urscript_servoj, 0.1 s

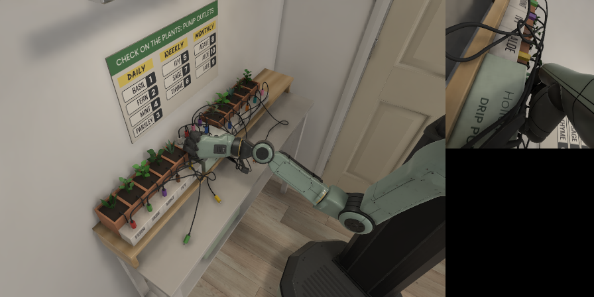R joints 66 11 100 39 -27 -106, 410 -621 175, 10 -97 -21, 96 4 26, 0, tips 20 42 128, 24 70 131, 8 52 83, -13 49 73. Torso joints 579. Base. Camera 733 49 884, -39 -58 -72, -83 56 0
servoj([1.1454, 0.1923, 1.7475, 0.6828, -0.4755, -1.8560])
rq_move(255)
set_thumb([0.020, 0.042, 0.128])
set_index([0.024, 0.070, 0.131])
set_middle([0.008, 0.052, 0.083])
set_ring([-0.013, 0.049, 0.073])
set_torso([0.579])
set_base([0.000, 0.000, 0.0000])

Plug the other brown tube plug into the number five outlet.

servoj([1.1422, 0.1922, 1.7496, 0.6622, -0.4829, -1.8529])
rq_move(248)
set_thumb([0.023, 0.040, 0.128])
set_index([0.024, 0.072, 0.130])
set_middle([0.008, 0.052, 0.086])
set_ring([-0.013, 0.048, 0.080])
